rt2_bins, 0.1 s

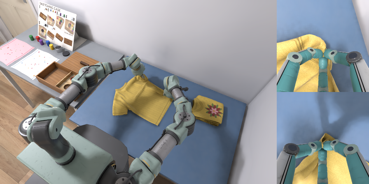R 716 -148 35, 36 0 -93, -93 0 -36, 2, tips 0 -10 143, 7 4 143, -7 3 143. L 762 115 64, 45 0 -89, 89 1 45, 3, tips 0 10 143, 7 -4 143, -9 -4 143. Base. Camera -24 -304 1016, 53 30 -79, 50 -86 1

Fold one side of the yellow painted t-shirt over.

0 129 127 128 128 126 128 232 128 128 128 128 128 128 128 128 128 132 127 125 128 124 128 231 128 128 128 128 128 128 128 128 128 128 128 128
